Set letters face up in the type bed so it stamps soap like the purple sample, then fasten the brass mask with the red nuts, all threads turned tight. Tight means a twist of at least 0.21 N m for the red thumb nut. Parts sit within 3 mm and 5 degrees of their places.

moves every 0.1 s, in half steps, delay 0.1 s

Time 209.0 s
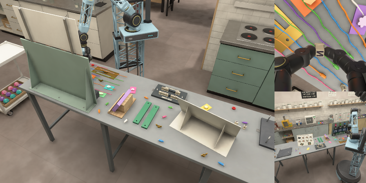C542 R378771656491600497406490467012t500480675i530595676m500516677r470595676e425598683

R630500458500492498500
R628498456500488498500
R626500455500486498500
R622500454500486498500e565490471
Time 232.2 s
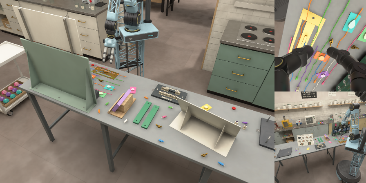C542 R437741639489599493491492401026t500474676i530624657m500524678r470625657e474575699

R417500546500494500500
R417500546500494500500
R419500546500494498500
R414500549500494498500e471504504
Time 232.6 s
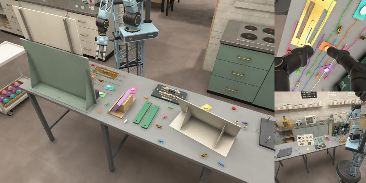C542 R420741649491599492496492400026t500474676i530624657m500524678r470625657e466575703

R407500554500494498500e475506495
R400500557500492500500e472510488
R393500559500492500500e467512481
R393500561500492498500e463516472
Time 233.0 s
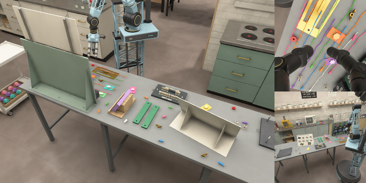C542 R399741661494599491501491400026t500474676i530624657m500524678r470625657e459576703

R391500559500492498500e454518476
R389500562500492498500
R386500566500492498500
R384500567500490498500
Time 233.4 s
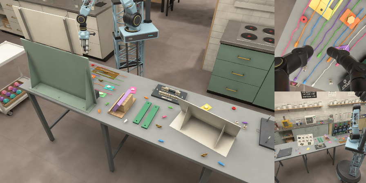C542 R375741674497600491507491401026t500474676i530624657m500524678r470625657e448580699

R382500565502490500500
R382502567502492500500
R382506567500492498500
R386522566500492498500
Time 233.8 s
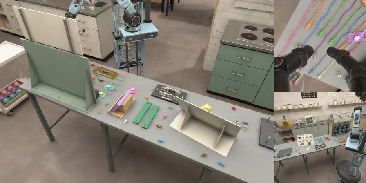C542 R350741689499600491514492401026t500474676i530624657m500524678r470625657e432587701

R391542563500494498500
R407570552500494500500
R426596540500494500500
R453604527e420574491
